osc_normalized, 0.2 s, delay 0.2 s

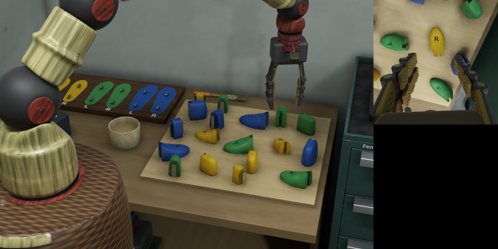R 624 -434 962, 0 1 -100, 33 -95 -1, 63. Base. Camera -886 -600 1822, 81 24 -53, 27 -96 -2

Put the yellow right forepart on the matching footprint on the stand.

[-0.001, 0.004, -0.090, 0.000, 0.000, 0.000, 0.04, 0.000, 0.000, 0.000]
